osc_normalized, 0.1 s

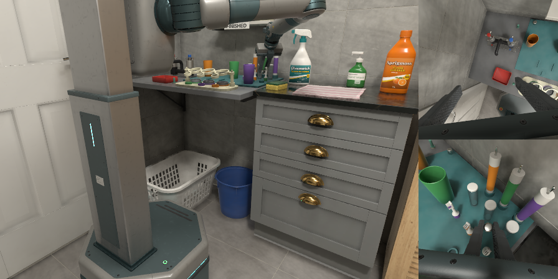R 765 -190 937, 47 41 -78, 66 -75 0, 20. L 498 261 1335, 7 31 -95, 42 -87 -25, 128. Base. Camera -654 -836 1093, 76 55 -35, 58 -81 -1

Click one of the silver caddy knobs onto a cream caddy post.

[-0.077, -0.011, 0.071, -0.005, 0.004, 0.034, 1.00, 0.000, 0.000, 0.000, 0.000, 0.000, 0.000, -1.00, 0.000, 0.000, 0.000]
